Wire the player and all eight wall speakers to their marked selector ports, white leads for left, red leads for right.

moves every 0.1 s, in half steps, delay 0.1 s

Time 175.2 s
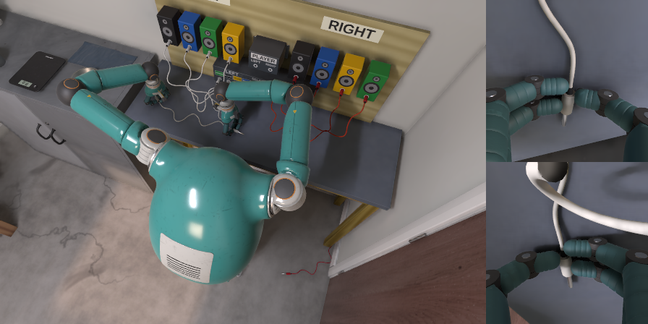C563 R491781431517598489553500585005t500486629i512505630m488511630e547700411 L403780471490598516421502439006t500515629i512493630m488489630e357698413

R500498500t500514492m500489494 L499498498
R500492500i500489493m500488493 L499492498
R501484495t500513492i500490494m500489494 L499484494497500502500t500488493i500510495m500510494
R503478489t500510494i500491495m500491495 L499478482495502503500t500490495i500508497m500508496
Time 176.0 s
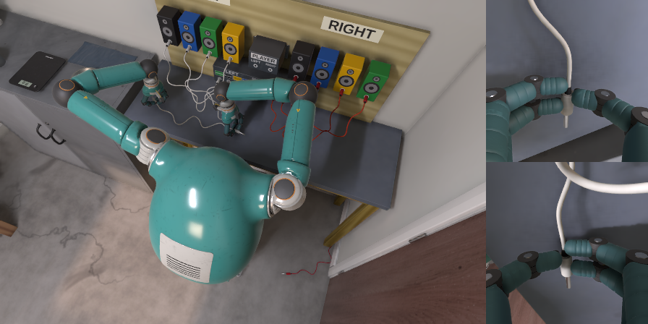C563 R492774426518598491547499588005t500487629i512506631m488511631e550695409 L403772462488599508417494445004t500513629i512493631m488489631e356696410

R516474472503458498500 L541448429482534501500t500489494i500510495m500510495
R518468480504450500500 L558436438487536498500t500488493i500511494m500511494
R519464489506446499500 L572430445491538496500t500487492i500512493m500512493
R520466498506446499500e524470481 L583428451493538492500t500486491m500513493
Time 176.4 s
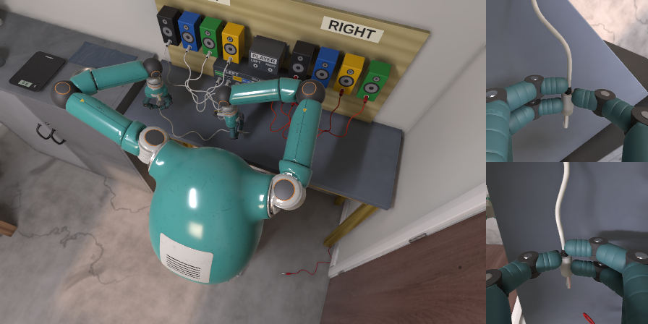C563 R496768420520598501515496599005t500487629i512506631m488511631e555690406 L412760446488599500405488470004t500513629i512493631m488489631e355695407

R520466509504448500500 L587426458495536491500
R519468517505448501500 L589428461496534493500i500512493
R519472524505446501500 L591430465496534493500e552486569
R516476528505446501500 L592430466496534493500e564476569
